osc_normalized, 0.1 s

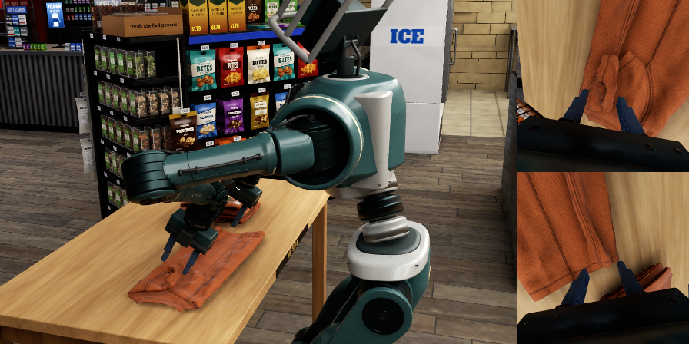R 395 -193 59, 46 1 -89, 88 -8 46, 50. L 405 120 61, 48 -1 -88, -88 1 -48, 50. Base. Camera -203 1334 688, 30 -91 -29, -95 -30 -2

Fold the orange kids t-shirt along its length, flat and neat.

[-0.011, 0.004, 0.012, 0.018, 0.027, -0.024, 0.09, 0.002, -0.004, 0.012, -0.009, 0.028, 0.025, 0.10, 0.000, 0.000, 0.000]
